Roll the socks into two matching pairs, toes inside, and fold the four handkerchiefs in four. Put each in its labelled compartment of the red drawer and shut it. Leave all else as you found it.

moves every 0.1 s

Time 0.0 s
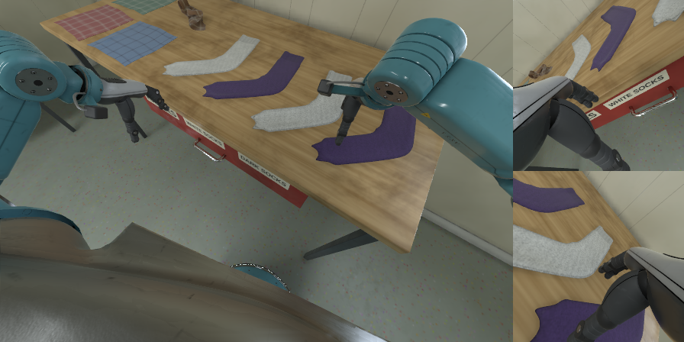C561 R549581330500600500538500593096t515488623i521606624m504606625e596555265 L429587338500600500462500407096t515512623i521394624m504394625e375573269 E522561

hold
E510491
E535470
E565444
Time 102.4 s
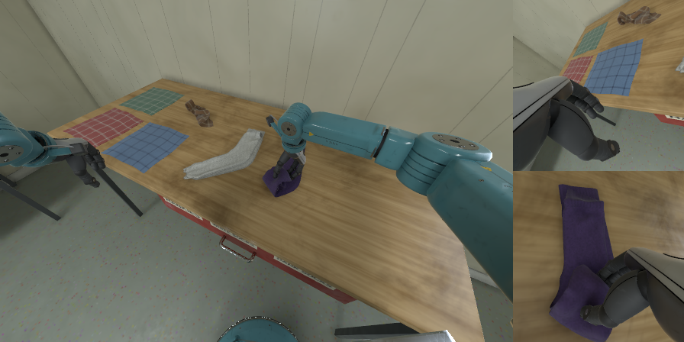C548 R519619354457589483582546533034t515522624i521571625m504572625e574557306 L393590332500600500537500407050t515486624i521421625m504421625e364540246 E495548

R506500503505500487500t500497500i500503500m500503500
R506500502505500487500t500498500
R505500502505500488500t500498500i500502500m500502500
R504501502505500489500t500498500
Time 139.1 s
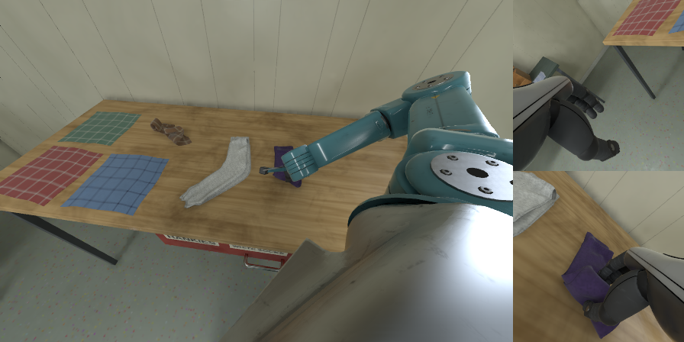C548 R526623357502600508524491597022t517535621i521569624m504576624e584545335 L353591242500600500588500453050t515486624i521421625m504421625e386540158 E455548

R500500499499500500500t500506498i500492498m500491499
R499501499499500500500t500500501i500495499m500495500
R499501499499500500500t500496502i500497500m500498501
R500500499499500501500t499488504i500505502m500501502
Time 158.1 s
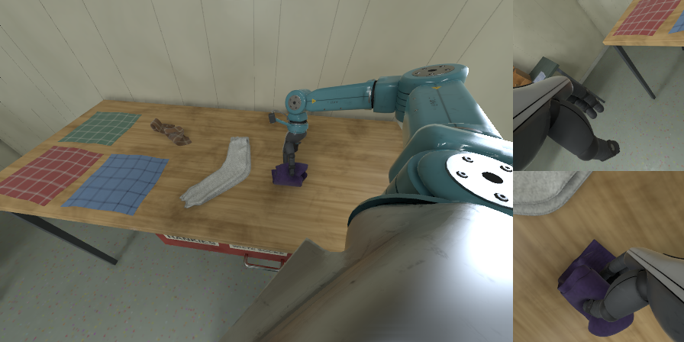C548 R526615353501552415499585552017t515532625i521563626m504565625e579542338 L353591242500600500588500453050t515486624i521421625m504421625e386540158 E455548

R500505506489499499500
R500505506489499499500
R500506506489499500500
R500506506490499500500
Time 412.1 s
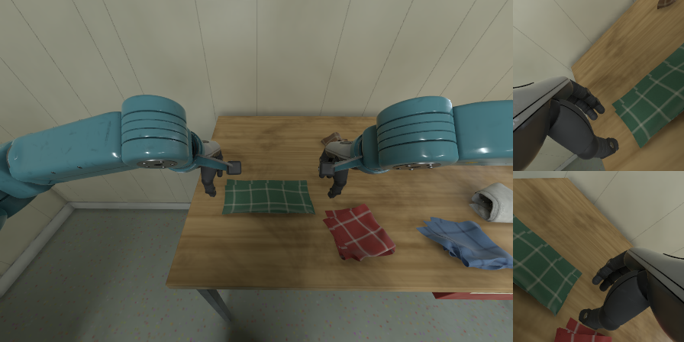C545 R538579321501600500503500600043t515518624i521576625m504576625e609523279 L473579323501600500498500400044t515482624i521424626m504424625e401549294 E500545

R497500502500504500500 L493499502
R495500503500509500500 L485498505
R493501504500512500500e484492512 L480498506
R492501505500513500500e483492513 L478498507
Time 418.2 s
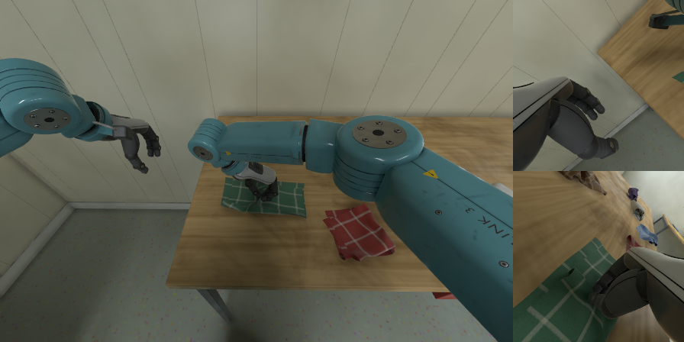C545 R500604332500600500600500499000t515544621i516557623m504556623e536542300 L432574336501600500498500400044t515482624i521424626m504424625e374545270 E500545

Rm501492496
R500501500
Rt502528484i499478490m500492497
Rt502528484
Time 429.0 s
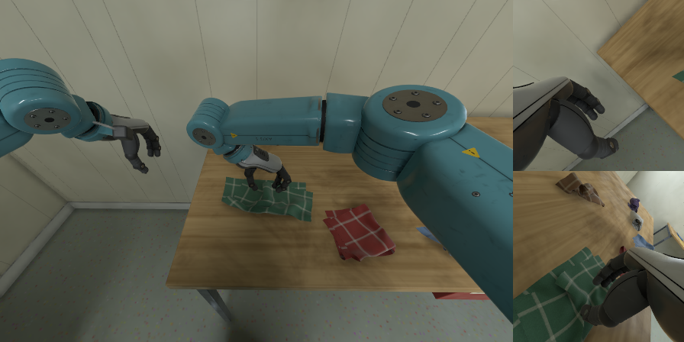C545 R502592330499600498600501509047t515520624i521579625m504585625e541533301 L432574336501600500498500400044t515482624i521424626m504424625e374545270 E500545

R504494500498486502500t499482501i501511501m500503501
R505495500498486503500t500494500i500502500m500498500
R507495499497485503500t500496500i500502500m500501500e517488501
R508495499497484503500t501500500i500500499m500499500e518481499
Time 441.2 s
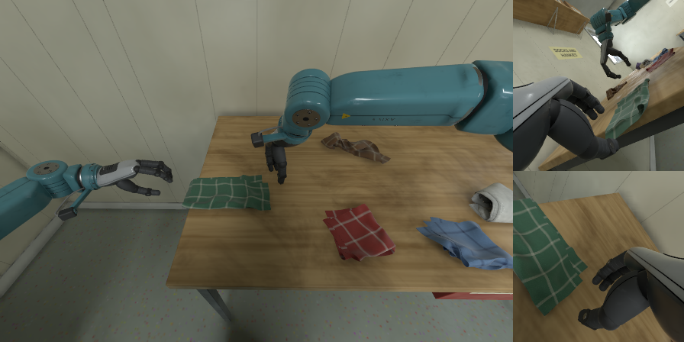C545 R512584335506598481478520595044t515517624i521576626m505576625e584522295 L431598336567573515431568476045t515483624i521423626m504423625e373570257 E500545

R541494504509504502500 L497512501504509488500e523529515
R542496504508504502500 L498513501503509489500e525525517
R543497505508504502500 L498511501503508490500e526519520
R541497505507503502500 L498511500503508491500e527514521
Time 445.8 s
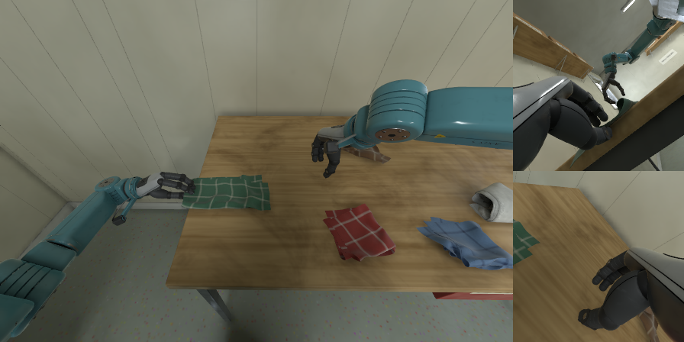C545 R540581338500600500485500599044t515517624i521576626m505576625e608525280 L448605336588547502453588498010t515465624i521440625m504438625e398589270 E500545

Lt500501500i500500501m500501500
Lt500495498i500503499m500502499
Lt501486495i499509497m500504499
Lt503474488i499517492m500509496
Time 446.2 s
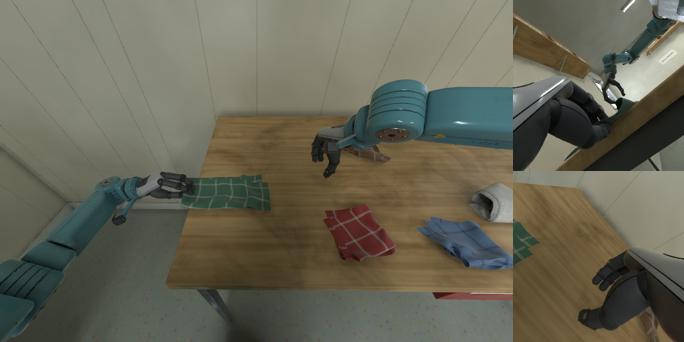C545 R540581338500600500485500599044t515517624i521576626m505576625e608525280 L448605336588547502453588498000t516458622i521444624m504442624e398589270 E500545

Lt504472486i499519491m500509496
L500500500t504472485i499521490m500509496
L500499500t504471484m501509496
Li499522489m501510496
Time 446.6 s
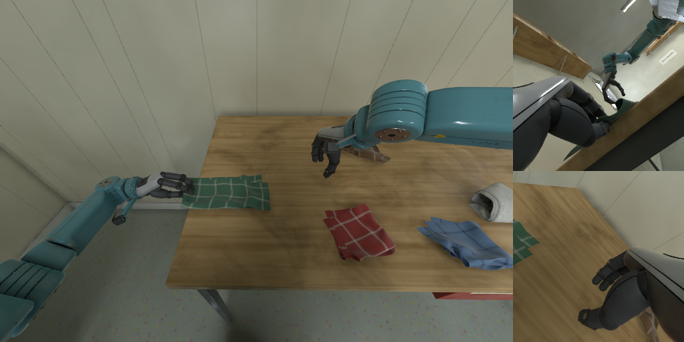C545 R540581338500600500485500599044t515517624i521576626m505576625e608525280 L448605336588547502453588498000t516457622i521443625m504444624e398589270 E500545

Lt504471484i499523489
Lm500510495
Lt504470484
hold
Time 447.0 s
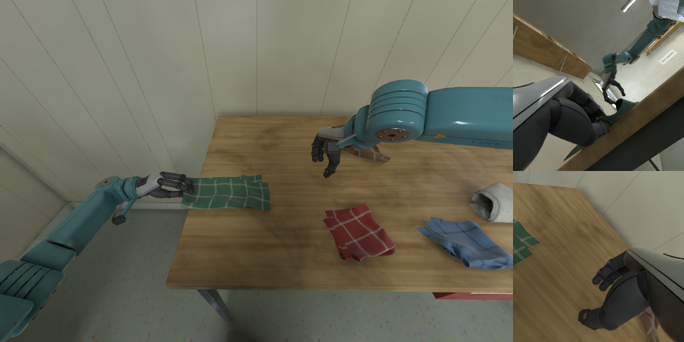C545 R540581338500600500485500599044t515517624i521576626m505576625e608525280 L448605336588547502453588498000t515457622i520443625m503444624e397589270 E500545

Lm501510495
Lt505470483i500524488m501511495
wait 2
Li499525488
R496500498499500501500
R484500493497499504500
R472501487495498506500
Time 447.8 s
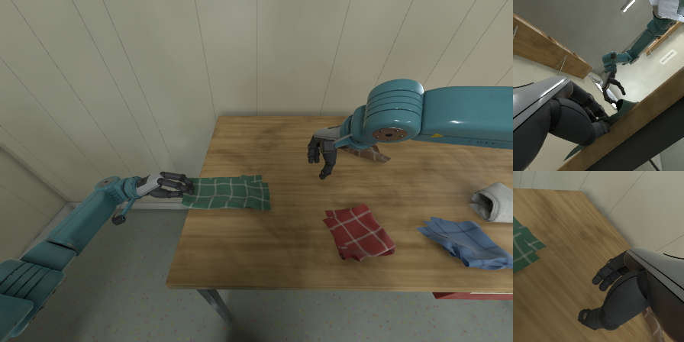C545 R535581336496600497484503599044t515517624i521576626m505576625e607525281 L448605336588547502453588498000t516457622i521443625m503444624e397589270 E500545

R464501484493498508500
R460501483492498510500e483498513 Lt504469483
R458503483490498511500
R458504484490497511500
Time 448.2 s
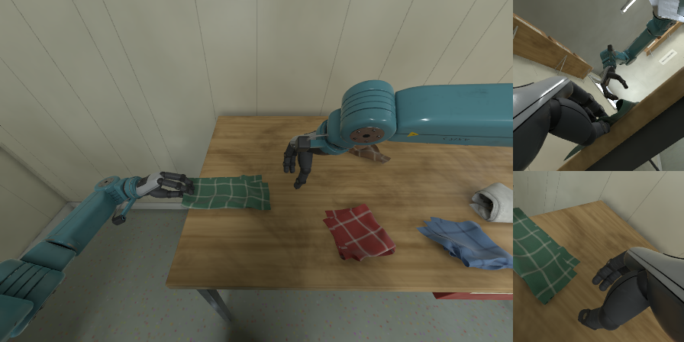C545 R517582329483597484480513597044t515517624i521576626m505576625e601525286 L448605336588547502453588498000t516457622i521443625m503444624e398589270 E500545

R458505485490497512500
R459506487490498513500
R461506489489498513500
R463508490489497512500
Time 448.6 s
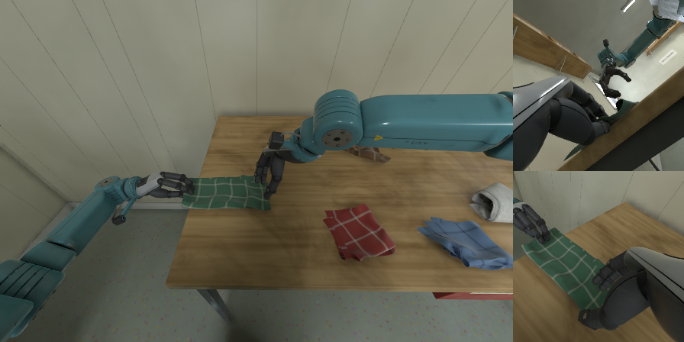C545 R500584323467589468473523594044t515517624i521576626m505576625e593530292 L448605336588547502453588498000t516457622i521443625m503444624e397589270 E500545

R465509491490497512500
R468510492491498512500
R472511494492498510500e486515507
R475513496494498508500
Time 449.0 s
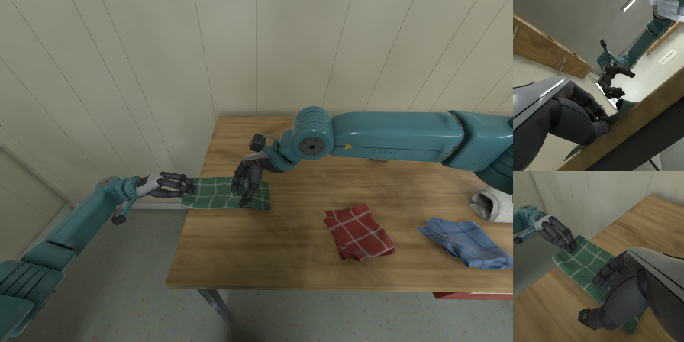C545 R486588319455578456466531589044t515517624i521576626m505576625e587537296 L448605336588547502453588498000t516457622i521443625m503444624e397589270 E500545

R479518498
R484521500
R491517500
R497511500
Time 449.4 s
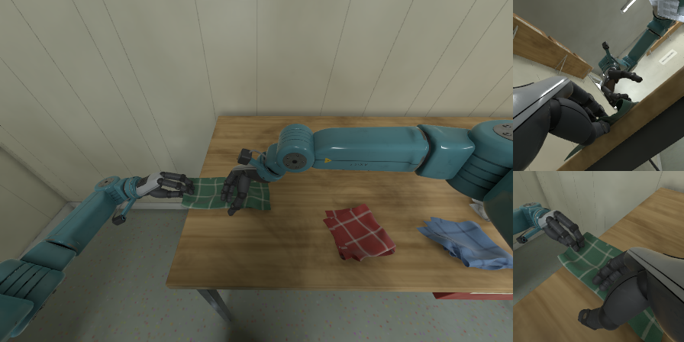C545 R480596319454576455465531588044t515517624i521576626m505576625e581543298 L448605336588547502453588498000t516457622i521443625m503444624e398589270 E500545

R500508500
R501508500
R500508500
R500507501 L501499500500500501500
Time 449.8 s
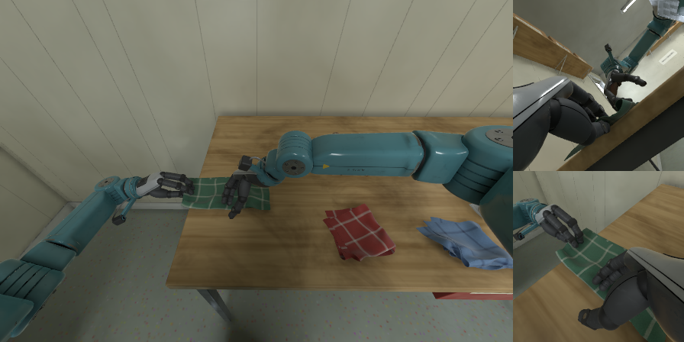C545 R480599319454576455465531588044t515517624i521576626m505576625e581545298 L448605336588547502453588498000t516457622i521443625m503444624e398589270 E500545

L502493500500500505500
R500501500 L503487500500500509500e485491496
L504483501500500511500m501511495
L505482501499500512500
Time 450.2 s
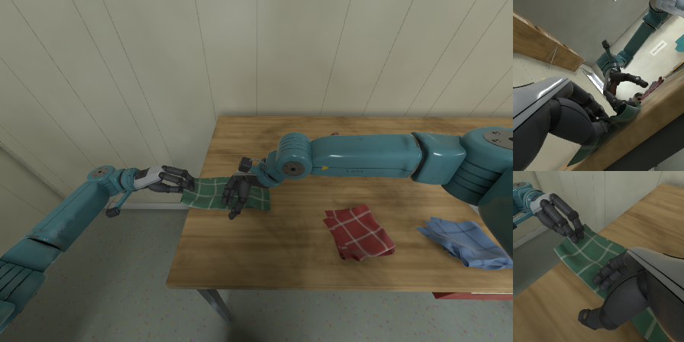C545 R480600319454576455465531588044t515517624i521576626m505576625e581545298 L449600336581558502442581498000t516457623i521443625m503445625e393586269 E500545

L506481501499500513500i498525488
L507481500500500514500m501512494
L508481500500500515500
L510482500499500515500t504468482
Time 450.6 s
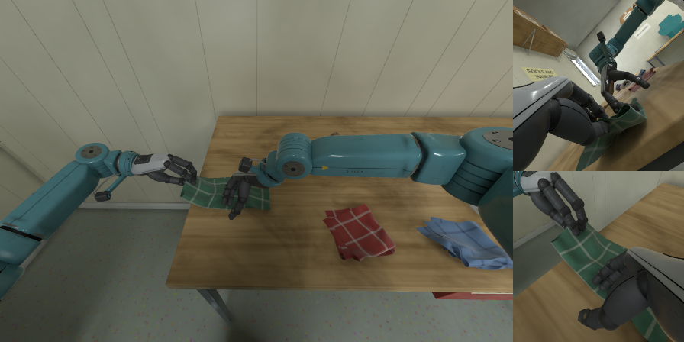C545 R480600319454576455465531588044t515517624i521576626m505576625e581545298 L452593336567575502425567498000t516457623i521443625m503445624e387580269 E500545

L512482501499500515500i498525487
L513483500500500516500
L515485500500500517500
L515488500499500517500i497525488m502510495e500478515
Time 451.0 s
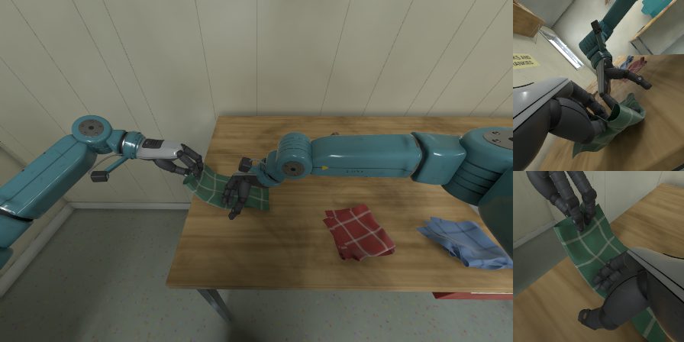C545 R480600319454576455465531588044t515517624i521576626m505576625e581545298 L457587336547588501412547497000t514453621i523445625m503447624e386572274 E500545

L515487501499500516500t506473484
L516489500499500515500
L516490500500500515500
L516492500500500515500t506472484
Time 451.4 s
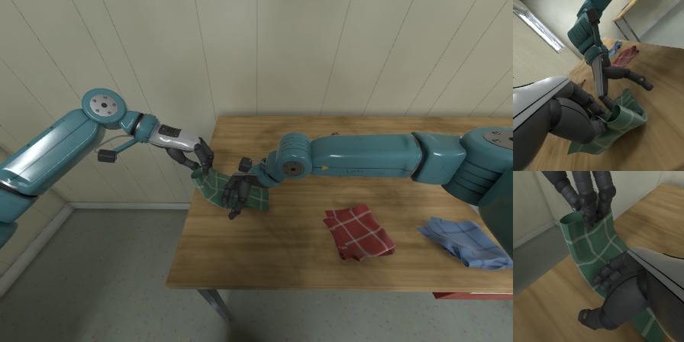C545 R480600319454576455465531588044t515517624i521576626m505576625e581545298 L463582336525597501403525497000t514453621i522446625m503447624e389564281 E500545

L516493500499500513500
L515495500499500512500
L513496500500500511500
L511496500500500509500
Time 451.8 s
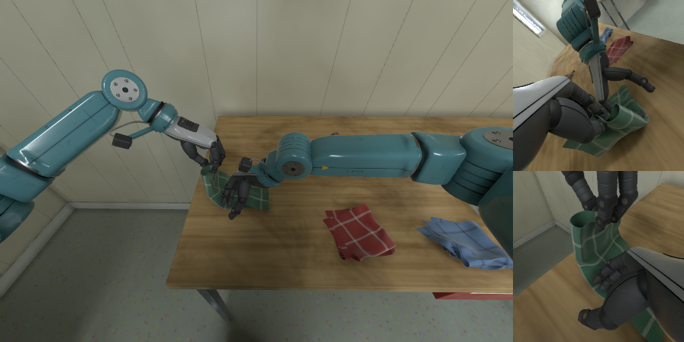C545 R480600319454576455465531588044t515517624i521576626m505576625e581545298 L468580336508600500400508497000t514452621i522445625m503447624e395558288 E500545

L506498500500500505500
L502500500
hold
hold
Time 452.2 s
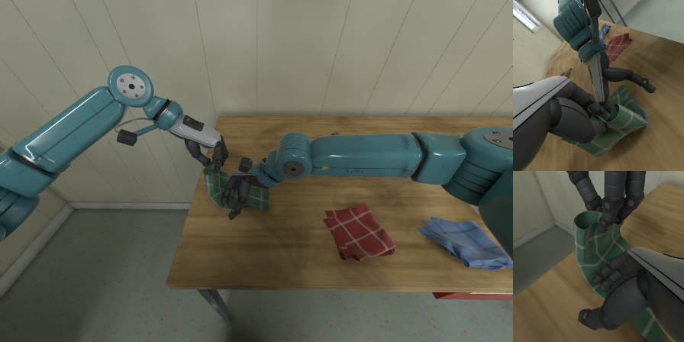C545 R480600319454576455465531588044t515517624i521576626m505576625e581545298 L469580336505600500400505497000t514452621i522445625m503447624e397557290 E500545

hold
hold
hold
hold
hold
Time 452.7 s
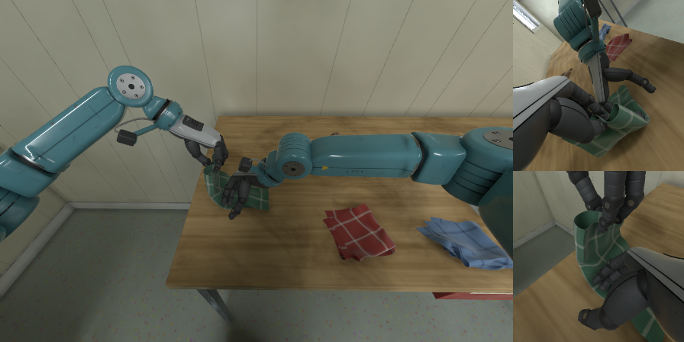C545 R480600319454576455465531588044t515517624i521576626m505576625e581545298 L469580336506600500400506497000t514452621i522445625m503447624e396557290 E500545

R506491500
R513483500
R519482500501501499500
R523486499502501497500
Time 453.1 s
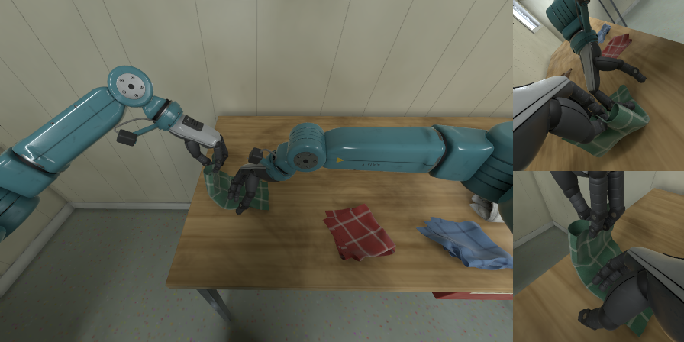C545 R486594319454577456466530589044t515517624i521576626m505576625e585542297 L469580336506600500400506497000t514452621i522445625m503447624e396557290 E500545

R527489499503501496500
R531491499504502495500 L501500500500500501500
R536492500504502494500e525486486 L504500500500500503500
R539493500504502494500e528487483 L507499500500500505500
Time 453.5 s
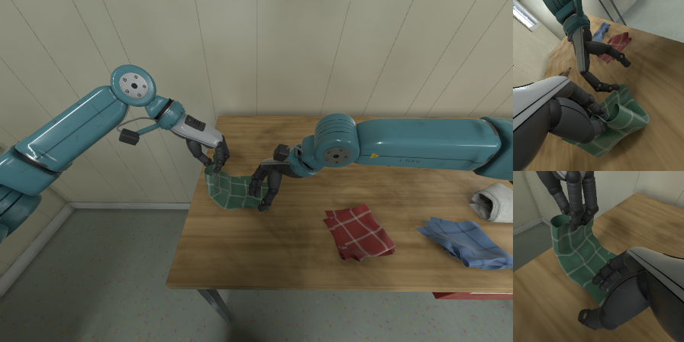C545 R500590319459583462471527592044t515517624i521576626m505576625e595537292 L470580336503600500400503497000t514452621i522445625m503447624e397556290 E500545

R541493500504502494500e528489481 L509499500500500506500
R541493501505502494500 L510500500500500507500
R540491502505500494500 L511500500500500507500
R540490502505498494500 L511500500499500508500
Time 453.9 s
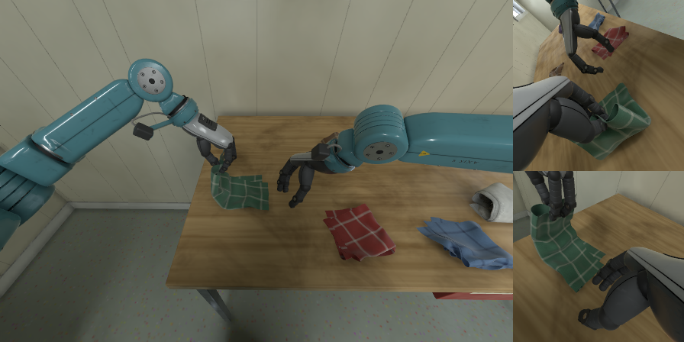C545 R518587320465589469474522594044t515517624i521576626m505576625e607533283 L474580336493600500400493497000t514452621i522445625m503447624e402553294 E500545

R539490502506497494500 L513500500499500508500
R539490502506497494500 L513500500500500508500
R538490503506497494500 L513500500500500509500
R536489503506497494500e517495477 L513500500500500510500
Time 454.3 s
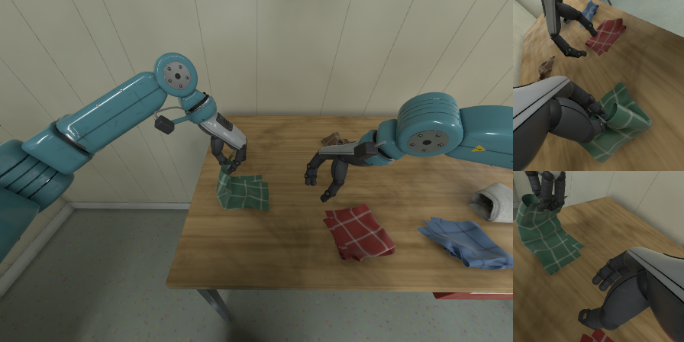C545 R535582321474594477472516595044t515517624i521576626m505576625e617532272 L479580336480598499402480497000t514452621i522445625m503447624e410550298 E500545

R535490503505497494500e515495478 L514500500500500509500m502511494
R534490503505497495500 L514501500500500509500i497524487
R531491503504497495500 L515504500500500510500m501511494
R529491504504497495500 L515505500500500510500
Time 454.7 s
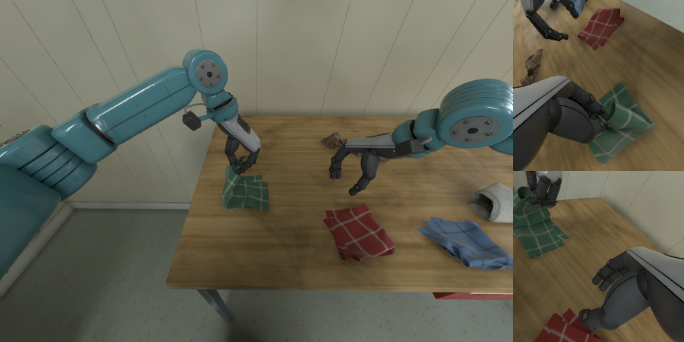C545 R549578322483597482469512594044t515517624i521576626m505576625e622531263 L485581336466594499406466497000t515452621i523445625m505446625e419546301 E500545

R526492503504498496500 L514508500500500510500
R522493503504498497500 L514509500500500509500
R513496502502499498500 L514510500500500509500
R505499501 L513511500500500509500
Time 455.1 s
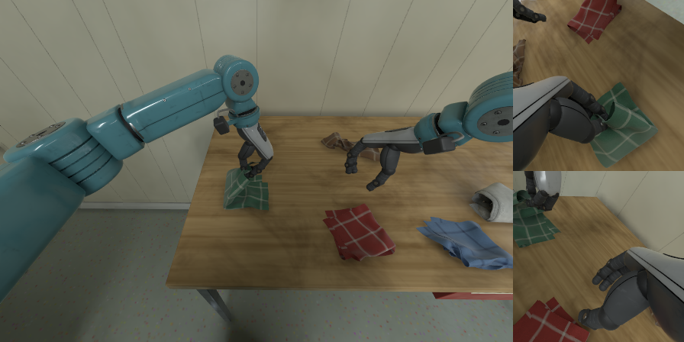C545 R557576323486598486467509594044t515517624i521576626m505576625e625532258 L490584336454589499411454497000t515452621i523445625m504446625e430544303 E500545

L512512501500500509500
L512513500499500509500
L511514500500500508500
L510516500500500508500e523499499
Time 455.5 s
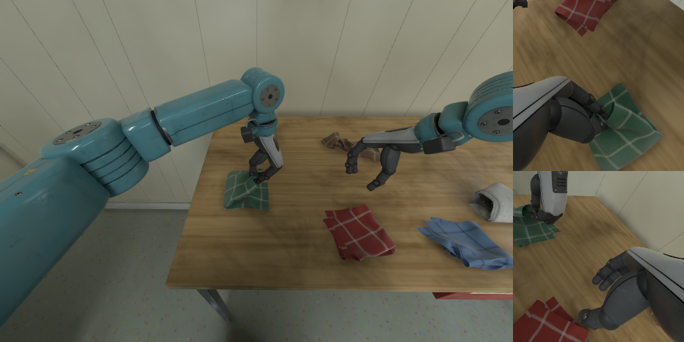C545 R557576323486598486467509594044t515517624i521576626m505576625e625532258 L494590336443582498418443497000t515451621i523445625m504446625e441544303 E500545

L509518501500500508500e522497498
L509518501500501507500e521496497
L507517501500501506500
L506515500500500505500
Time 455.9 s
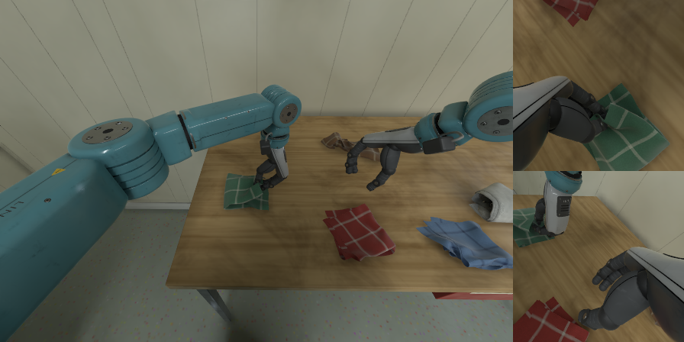C545 R557576323486598486467509594044t515517624i521576626m505576625e625532258 L497597336434575498425434498000t515451621i523445625m504446625e450543302 E500545

L504510500
hold
hold
hold
L500500500
